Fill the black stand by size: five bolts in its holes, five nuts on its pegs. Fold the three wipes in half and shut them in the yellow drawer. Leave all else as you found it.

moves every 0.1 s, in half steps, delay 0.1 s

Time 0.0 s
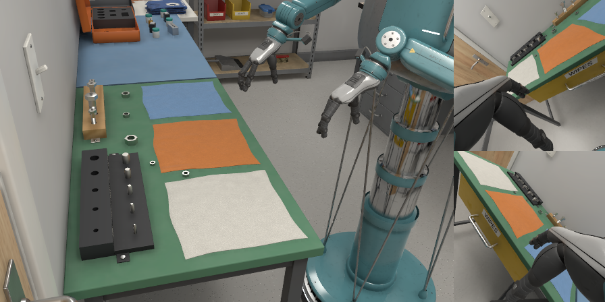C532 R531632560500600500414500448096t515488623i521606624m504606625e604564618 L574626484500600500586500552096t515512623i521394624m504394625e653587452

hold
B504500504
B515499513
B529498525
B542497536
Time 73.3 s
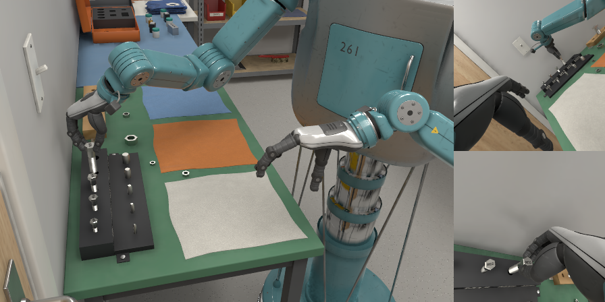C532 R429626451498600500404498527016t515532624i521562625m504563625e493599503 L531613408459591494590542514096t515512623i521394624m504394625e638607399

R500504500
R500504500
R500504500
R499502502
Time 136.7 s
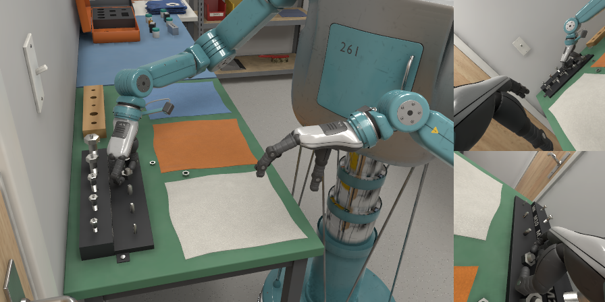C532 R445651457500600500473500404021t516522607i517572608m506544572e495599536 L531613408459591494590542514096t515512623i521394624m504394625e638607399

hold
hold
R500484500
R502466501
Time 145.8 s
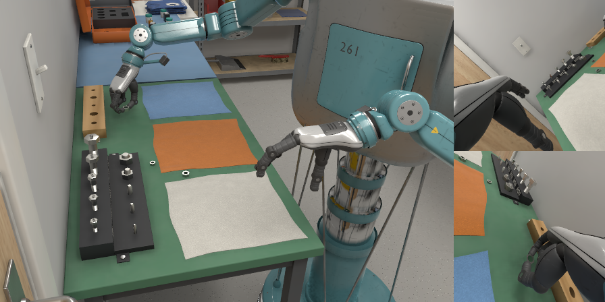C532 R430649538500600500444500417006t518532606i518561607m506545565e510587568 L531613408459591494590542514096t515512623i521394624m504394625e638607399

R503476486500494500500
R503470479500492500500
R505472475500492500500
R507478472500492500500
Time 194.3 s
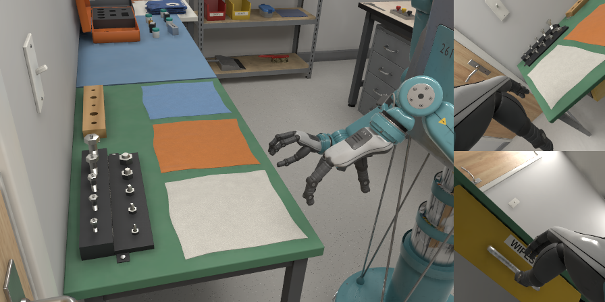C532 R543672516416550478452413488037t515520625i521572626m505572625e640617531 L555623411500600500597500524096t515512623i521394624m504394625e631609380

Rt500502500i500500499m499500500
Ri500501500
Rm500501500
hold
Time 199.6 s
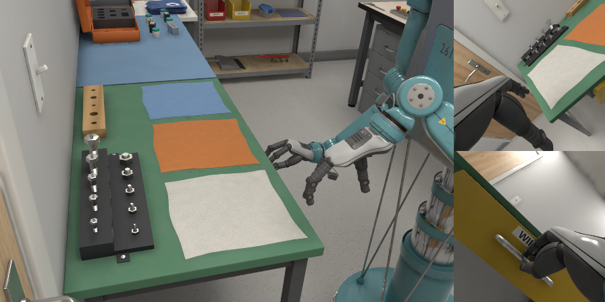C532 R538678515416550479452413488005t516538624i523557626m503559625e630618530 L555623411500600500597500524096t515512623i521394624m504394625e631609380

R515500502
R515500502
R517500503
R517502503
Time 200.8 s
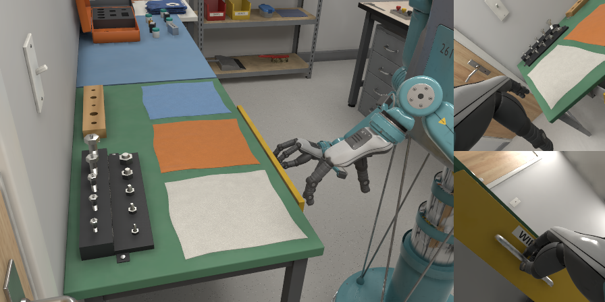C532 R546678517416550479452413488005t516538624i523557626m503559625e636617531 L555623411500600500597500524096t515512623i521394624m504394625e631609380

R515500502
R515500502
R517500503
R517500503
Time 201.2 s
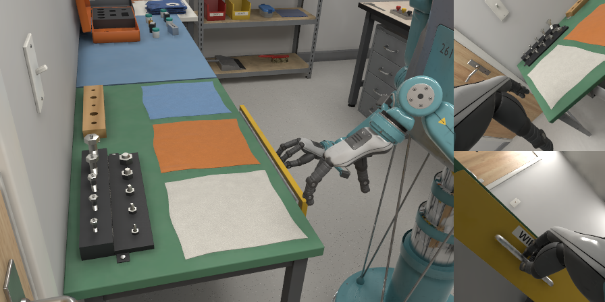C532 R548678517416550479452413488005t516538624i523557626m503558625e638617531 L555623411500600500597500524096t515512623i521394624m504394625e631609380

R517500503
R515500502
R515500502
R515500502
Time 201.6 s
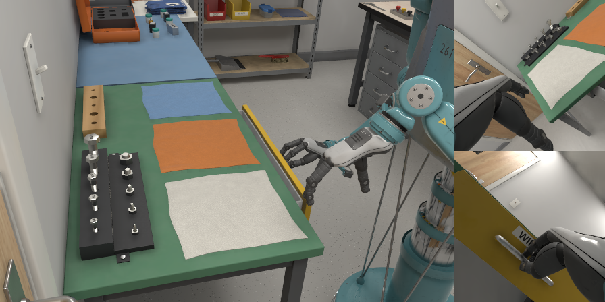C532 R550678518416550479452413488005t516538624i523557626m503558625e640617531 L555623411500600500597500524096t515512623i521394624m504394625e631609380

R517500503
R517500503
R515500502
R515500502
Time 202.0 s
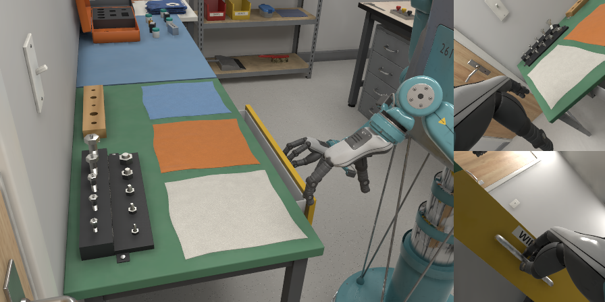C532 R553678519416550479452413488005t516538624i523557626m503558625e642616532 L555623411500600500597500524096t515512623i521394624m504394625e631609380

R515500502
R517500503
R517500503
R517500503
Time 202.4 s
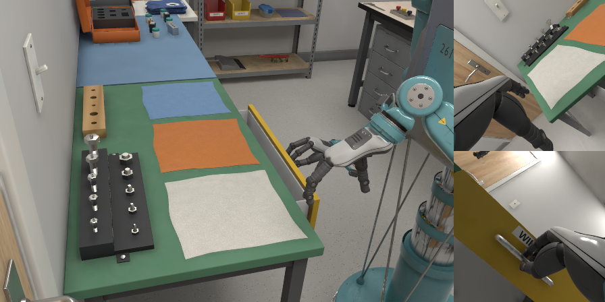C532 R556678519416550479452413488005t516538624i523557626m503558625e644616532 L555623411500600500597500524096t515512623i521394624m504394625e631609380

R515500502
R515500502
R515500502
R517500503
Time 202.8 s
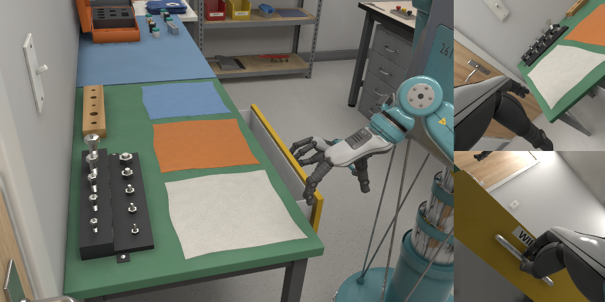C532 R558678520416550479452413488005t516538624i523557626m503558625e645616532 L555623411500600500597500524096t515512623i521394624m504394625e631609380

R517500503
R515500502
R515500502
R517500503
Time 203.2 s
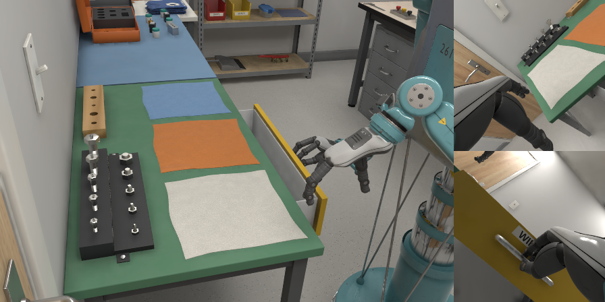C532 R560678521416550479452413488005t516538624i523557626m503558625e647615533 L555623411500600500597500524096t515512623i521394624m504394625e631609380

R517500503
R515500502
R515500502
R517500503
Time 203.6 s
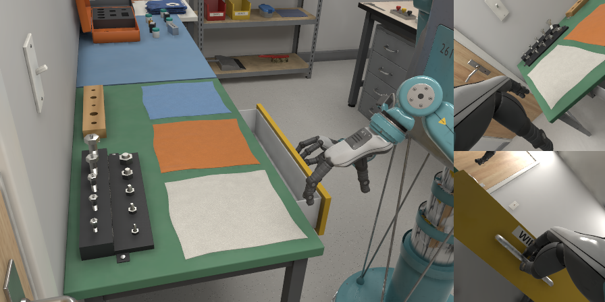C532 R563678521416550479452413488005t516538624i523557626m503558625e648615533 L555623411500600500597500524096t515512623i521394624m504394625e631609380

R517500503
R517500503
R515500502
R515500502
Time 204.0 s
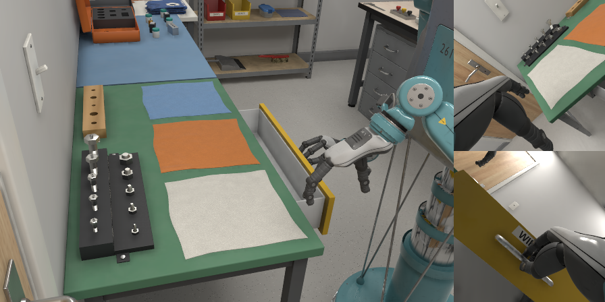C532 R565678522416550479452413488005t516538624i523557626m503558625e650614533 L555623411500600500597500524096t515512623i521394624m504394625e631609380

R515500502
R517500503
R517500503
R517500503
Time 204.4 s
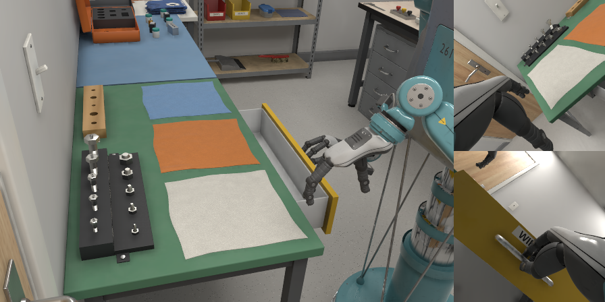C532 R567678522416550479452413488005t516538624i523557626m503558625e651614534 L555623411500600500597500524096t515512623i521394624m504394625e631609380

R515500502
R515500502
R515500502
R517500503
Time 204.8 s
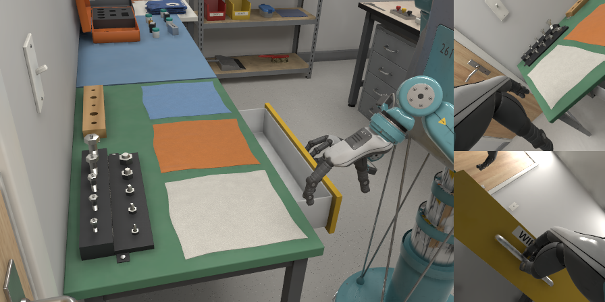C532 R570678523416550479452413488005t516538624i523557626m503558625e652613534 L555623411500600500597500524096t515512623i521394624m504394625e631609380

R517500503
R517500503
R515500502
R515500502
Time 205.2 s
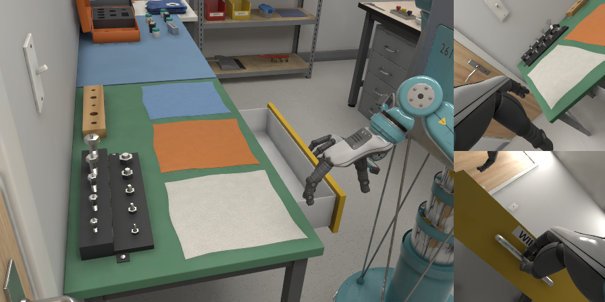C532 R572678524416550479452413488005t516538624i523557626m503558625e654613534 L555623411500600500597500524096t515512623i521394624m504394625e631609380

R515500502
R517500503
R517500503
R517500503
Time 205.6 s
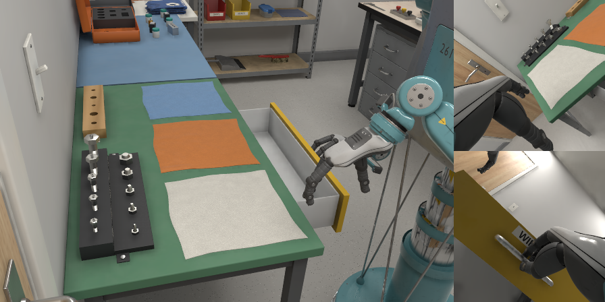C532 R575678524416550479452413488005t516538624i523557626m503558625e655612534 L555623411500600500597500524096t515512623i521394624m504394625e631609380

R515500502
R515500502
R517500503
R517500503
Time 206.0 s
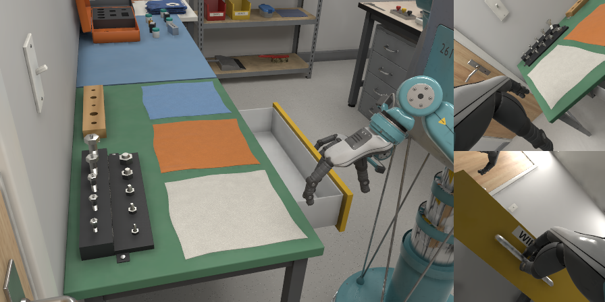C532 R577678525416550479452413488005t516538624i523557626m503558625e656612535 L555623411500600500597500524096t515512623i521394624m504394625e631609380

R517500503
R515500502
R515500502
R517500503
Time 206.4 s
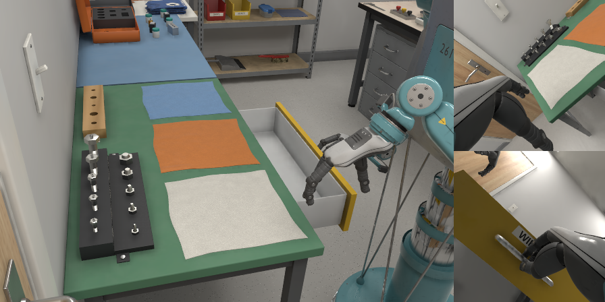C532 R580678526416550479452413488005t516538624i523557626m503558625e657611535 L555623411500600500597500524096t515512623i521394624m504394625e631609380

R517500503
R517500503
R517500503
R517500503
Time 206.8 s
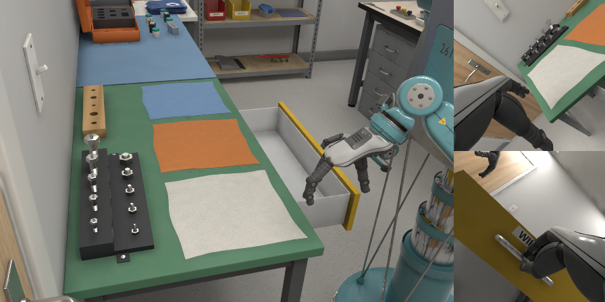C532 R582678526416550479452413488005t516538624i523557626m503558625e658611535 L555623411500600500597500524096t515512623i521394624m504394625e631609380

R515500502
R515500502
R517500503
R517500503
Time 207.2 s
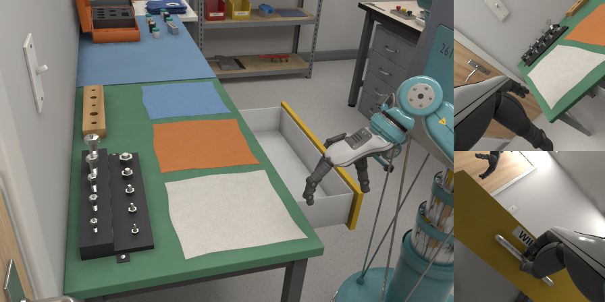C532 R584678527416550479452413488005t516538624i523557626m503558625e659610536 L555623411500600500597500524096t515512623i521394624m504394625e631609380

R517500503
R515500502
R517500503
R517500503
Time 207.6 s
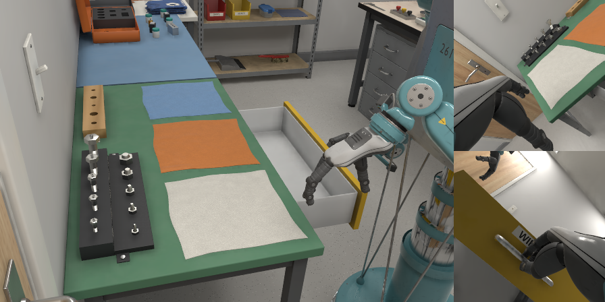C532 R587678527416550479452413488005t516538624i523557626m503558625e660610536 L555623411500600500597500524096t515512623i521394624m504394625e631609380

R517500503
R515500502
R515500502
R515500502
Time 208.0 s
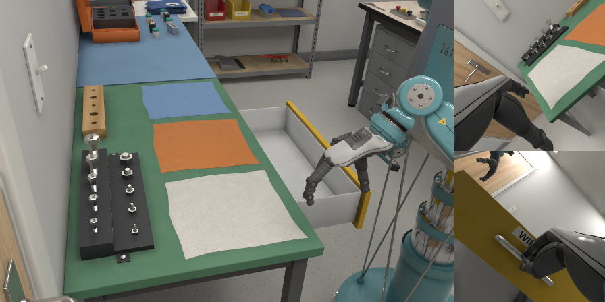C532 R589678528416550479452413488005t516538624i523557626m503558625e660609536 L555623411500600500597500524096t515512623i521394624m504394625e631609380

R517500503
R517500503
R517500503
R517500503
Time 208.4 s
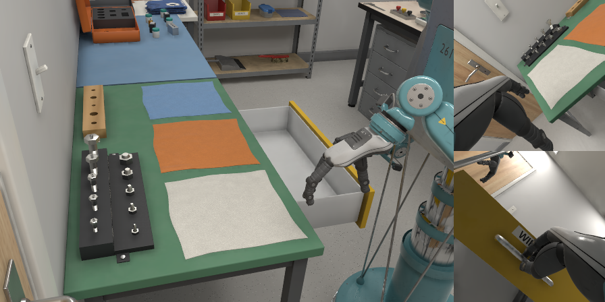C532 R591678529416550479452413488005t516538624i523557626m503558625e661609536 L555623411500600500597500524096t515512623i521394624m504394625e631609380

R517500503
R517500503
R515500502
R515500502
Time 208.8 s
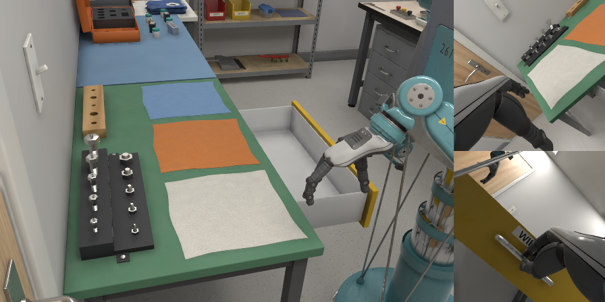C532 R594678529416550479452413488005t516538624i523557626m503558625e662609537 L555623411500600500597500524096t515512623i521394624m504394625e631609380

R515500502
R517500503
R517500503
R517500503
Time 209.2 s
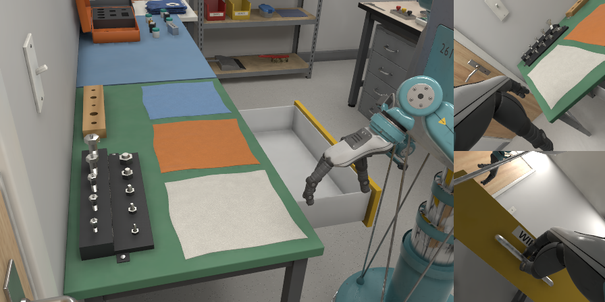C532 R597678530416550479452413488005t516538624i523557626m503558625e662608537 L555623411500600500597500524096t515512623i521394624m504394625e631609380

R515500502
R515500502
hold
hold
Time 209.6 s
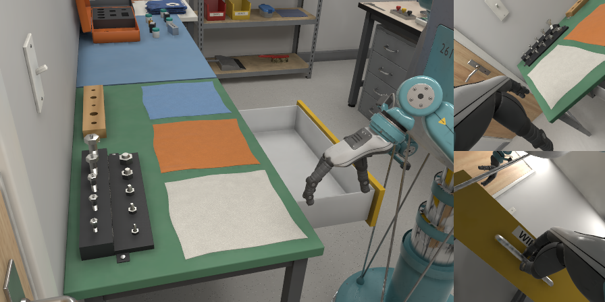C532 R599678530416550479452413488005t516538624i523557626m503558625e663608537 L555623411500600500597500524096t515512623i521394624m504394625e631609380

R505500498
hold
hold
R500500500
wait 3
Rt502519492i497485494m501494497
Rt500503499i499497499m500499499
Rt500499500i500501500m500501500
Rt500499500i501501500m500501500
Rt500499500i501501500m500502500
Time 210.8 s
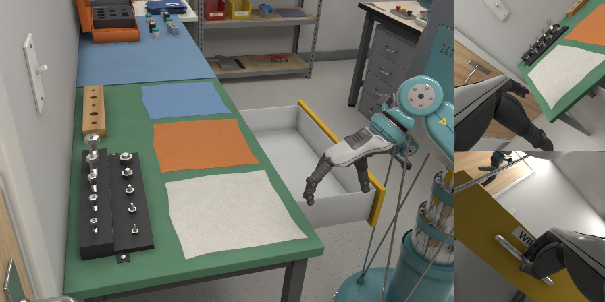C532 R599678531416550478452413488009t515536624i522559627m503560625e663608537 L555623411500600500597500524096t515512623i521394624m504394625e631609380

Rt500498500i501502500m500502500
Rt500493500i500509499m500507500
Rt500487500i499514498m500512500
Ri498511499m500510500
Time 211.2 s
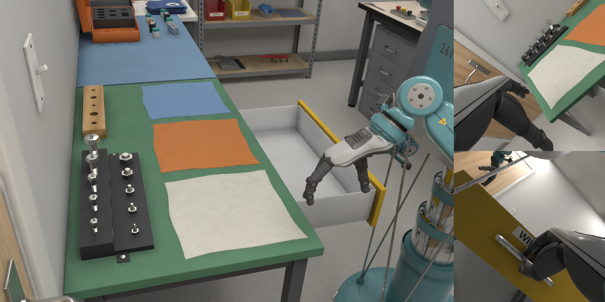C532 R599678531416550478452413488023t515529624i523567626m504567625e663608537 L555623411500600500597500524096t515512623i521394624m504394625e631609380

Ri499505500m500505500
Ri499500500
hold
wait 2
R511496501
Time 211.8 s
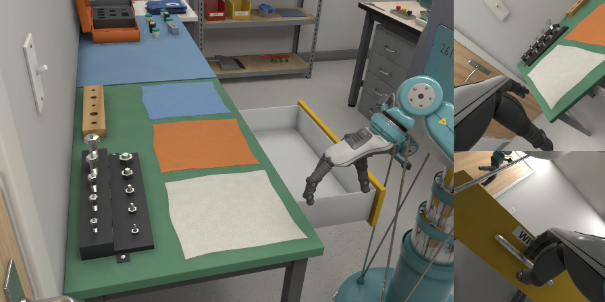C532 R599678531416550478452413488035t515522624i521571625m504572625e663608537 L555623411500600500597500524096t515512623i521394624m504394625e631609380

R520490505
R527486506
R527484506
R527484506
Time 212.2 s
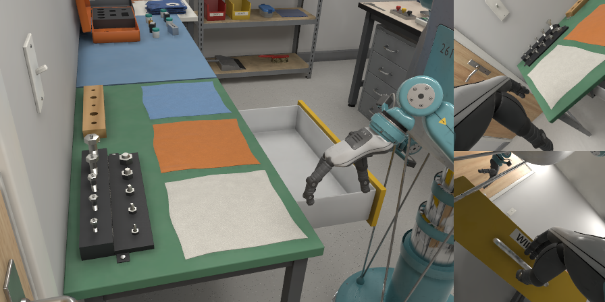C532 R604675532416550478452413487035t515522624i521571625m504572625e667605538 L555623411500600500597500524096t515512623i521394624m504394625e631609380

R522488506
R511494504
R503498502
hold
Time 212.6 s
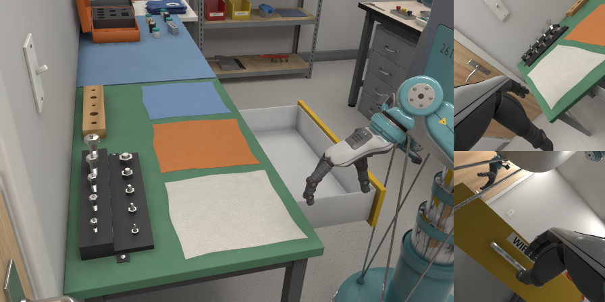C532 R607674532416550478452413488035t515522624i521571625m504572625e669604538 L555623411500600500597500524096t515512623i521394624m504394625e631609380

hold
R500480504i500501500 L498500499m500501500
R500458509t500499500m501501500e540466515 L494500499m500501500
R499444511e548452529 L492500498t500496501i500503501m500502500
R497442510t500498500i500501500e543448538 L492500498t500498501i500502501m500502500
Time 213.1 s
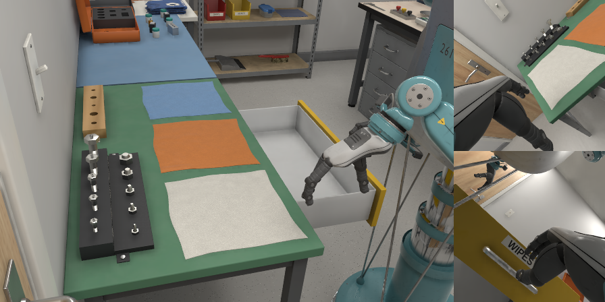C532 R606665534416550479451414487036t515521624i521572625m504573625e676598541 L554623411500600500597500524096t515510624i521396625m504395625e631609380

R496440511499500497500e537446548 L492500498t500495501i500504501m500503500
R495440513i500502500m500501500e530444553 L490500497t500499500i500501500m500502500
R495444513501500498500t500499500e522448551 L490500497
R491450511501500498500t500499500m500502500e515454543 L489502499t500499500i500498499m500502500
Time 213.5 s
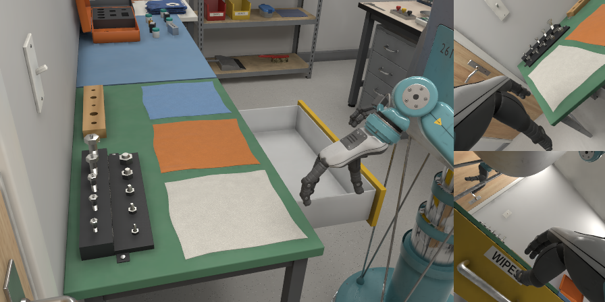C532 R605654536417552479450415487039t515520624i521574625m504574625e683586551 L552623411500600500597500524094t515509624i521401626m504397625e629608380

R486456508501500498500i500501500 L488502498t500497501i500497499m500501500
R475464507500500496500t500498500i500501500 L485500498t500492502i500499500m500503500
R459468500501500494500 L485500498t500499500i500498499m500502500
R443470491502500492500t500498500i500502500m500501500 L485502498499498502500t500497501m500502501
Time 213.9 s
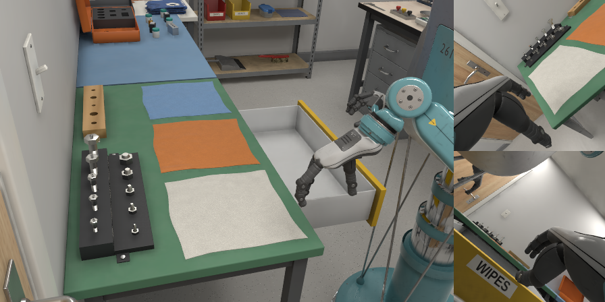C532 R598646537420556479446417487042t515518624i521575625m504575625e685580556 L549623410500600500597500524087t515503625i521403627m504400625e628608380

R426472484502500492500 L483502497t500503499i500496499m500502500
R414472477503500490500t500498500m500502500 L482502499t500499499i500497498m500503500
R403474469504500489500 L480502498t500500499
R397476463503500486500i500501500m500502500 L480502498i500502499m500503500
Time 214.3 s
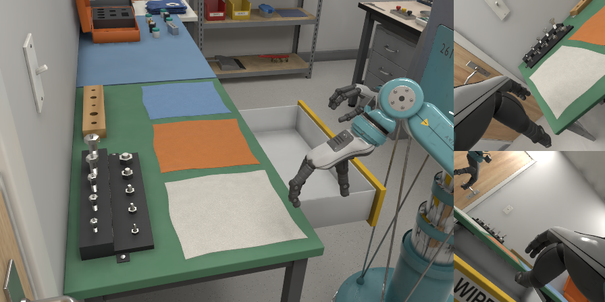C532 R583641533424561480441421485045t515517624i521577625m504577625e683582557 L546623410500600500597500525086t515503625i521401626m504403625e625607381

R399480459504500484500 L480502498t500500499i500502500m500501500
R405482456504500484500t500499500i500501500 L479504500t500493501i500505501m500503500
R414482454504500484500 L478502499t500498500i500502500
R421484449505500482500i500501500 L478502499t500496500i500503500
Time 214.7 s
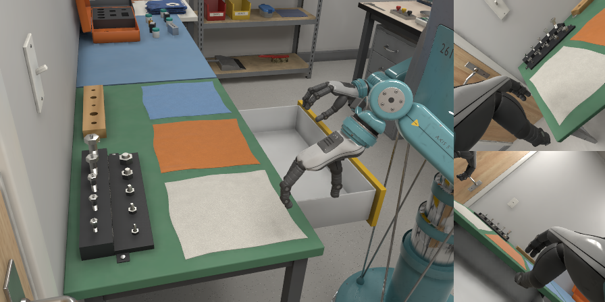C532 R563638524431570482432429483047t515516624i521577625m504578625e675592555 L541624410500600500597500525080t515500625i521405626m504405625e623606382

R426484445505500480500 L478504499t500487501i500508501m500504500
R430484440506500478500t501499500i500501500m500501500 L478504499t500498500i500503500
R432484437507500476500 L476504498t500498500m500502500
R433486431506500473500e419564436 L476504498t500494500i500504500m500503500
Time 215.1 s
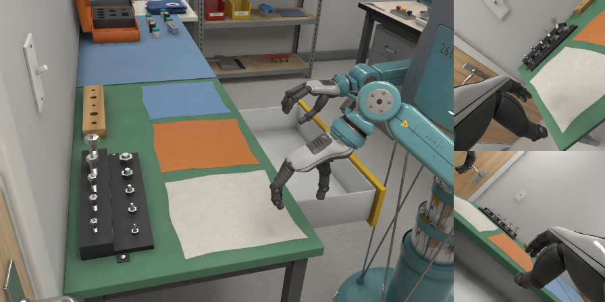C532 R549635512443581485422441480048t515515624i521578625m504579625e664606544 L537625409500600500597500524071t515495625i521409626m504409625e620605383

R434488429507500472500t500499500e402556454 L475506500t500500499i500502499
R437490428507500472500e386546475 L475508500t500498500i500502500m500503500
R438492431507500474500e376536483 L474512501t500489499i500508500m500507500
R440494432507500476500e373526486 L474514501t500502500i501500500m499500500
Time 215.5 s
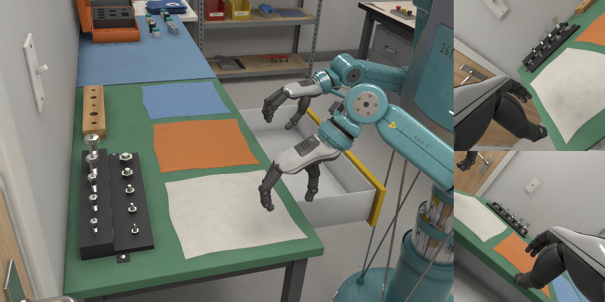C532 R534633495461592490411460478049t515515624i521578625m504579625e641616536 L531627409500600500597500525058t515487625i521416626m504414625e617604385

R440496434507500476500e373514486 L472516500t500497500i500504500m500502500
R441498437506500478500e374500487 L472518500t500504500i500499500m500501500e483488497
R442500440505498480500e382490486 L471518502e481486496
R445502442504498481500e389482486 L472520500t500500499i500501500m500502500e481486496
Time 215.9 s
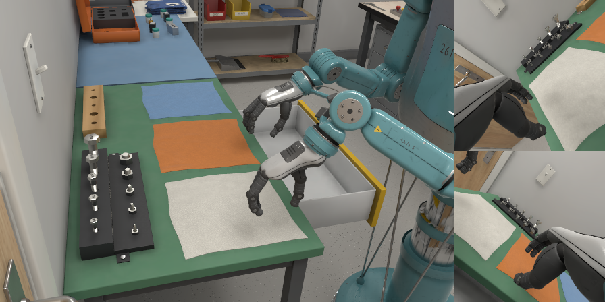C532 R522633482476597494406475476049t515515624i521578625m504579625e615617533 L525631410500600500597500525060t515490625i521416626m504415625e613601385

R447506443503500483500e396474485 L473522503t500498500e483488502
R449510444504500484500e401468484 L474520501t500493499i500505499m500502499
R451514448503500486500e410464481 L475520504t499500500i500499500m500501500
R455516449503500486500e418462482 L475520504t500495500i500503500m500503500
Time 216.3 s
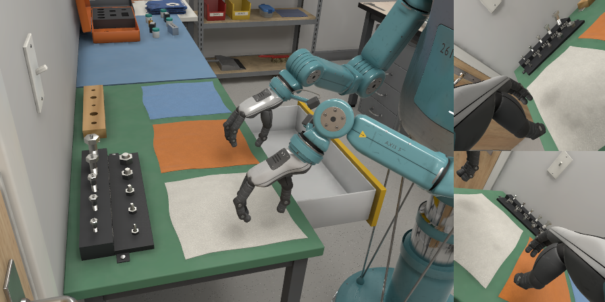C532 R514635472486599497404486476049t515515624i521578625m504579625e594610529 L520634410500600500597500525053t515486624i521419625m504417625e609599387

R458516451502500488500e425458479 L476520502t500501500i500501500
R459516454501498489500e433458476 L477520501
R462516458501498489500e449464464 L478518502t500501500i500501500m500502500
R464516462501500489500e464470454 L480518503i500501500
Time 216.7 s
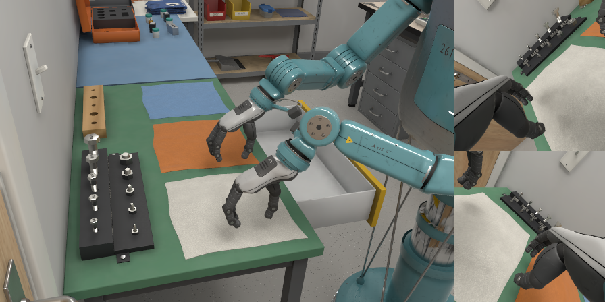C532 R505639463495600499403495475049t515515624i521578625m504579625e580602523 L515639411500600500597500525052t515486624i521420625m504419625e606598389

R469514465500500491500 L482514504t500496500i500503500
R474512469501500494500 L485512503t500499500i500501500
R486508481 L490508501
R495502493
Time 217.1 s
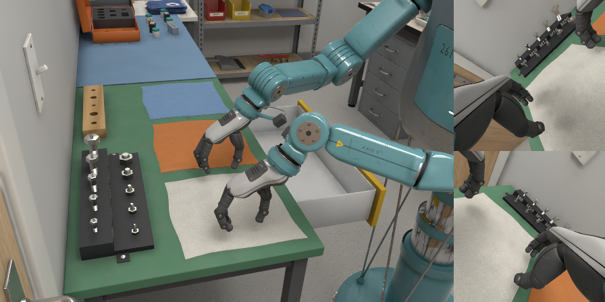C532 R500642457500600500403500475049t515515624i521578625m504579625e575597515 L512641411500600500597500525049t515485624i521421625m504420625e604596392

Lt500501500
hold
R500500500
R500502500 L500502500
R500508500 L500508500
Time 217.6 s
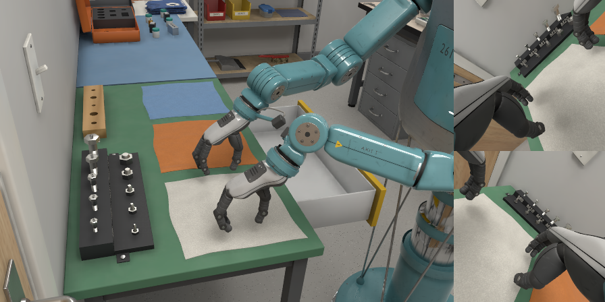C532 R500641457500600500403500475049t515515624i521578625m504579625e575597515 L512641411500600500597500525050t515485624i521421625m504420625e604596392

R500512500 L500512500
R498512499 L500512500
R498512499 L500512500
R500512500 L499512502
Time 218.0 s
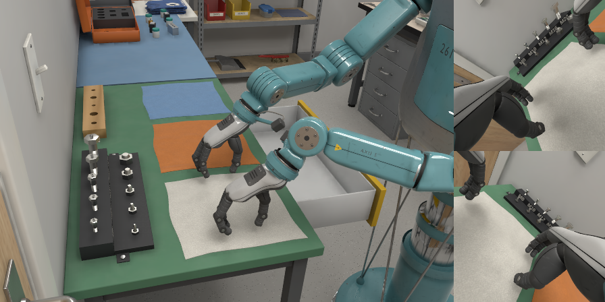C532 R500644457500600500403500475049t515515624i521578625m504579625e576597514 L512644411500600500597500525050t515485624i521421625m504420625e605597392

R500512500 L499512502
R500512500 L500512500
R500512500 L500512500
R500512500 L498512499
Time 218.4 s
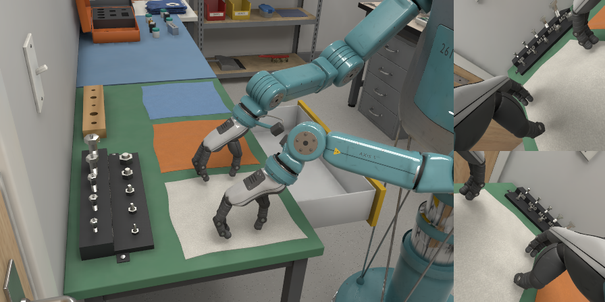C532 R500646457500600500403500475049t515515624i521578625m504579625e576598514 L512646411500600500597500525050t515485624i521421625m504420625e605597393

R500512500 L498512499
R500512500 L500512500
R500508500 L500508500
R500504500
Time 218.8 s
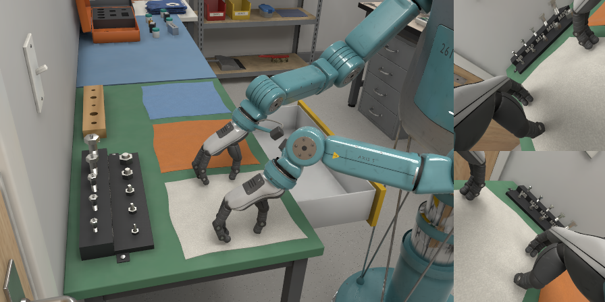C532 R500649457500600500403500475049t515515624i521578625m504579625e576598514 L511649411500600500597500524050t515485624i521421625m504420625e605597393

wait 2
L500500500
R500502500 L500502500
R500506500 L500506500
R500508500 L500508500
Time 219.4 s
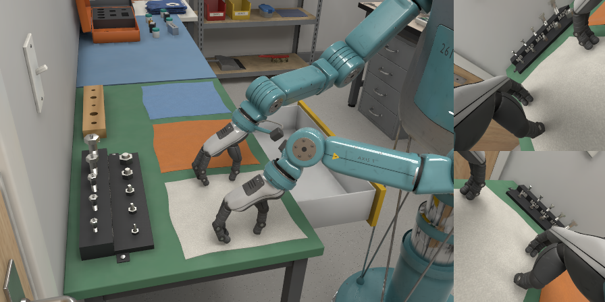C532 R500649457500600500403500475049t515515624i521578625m504579625e577598513 L511649411500600500597500524050t515485624i521421625m504420625e605597394

R500508500 L500508500
L500508500
R500510500i500501500 L500510500
hold
R502508501m500501500
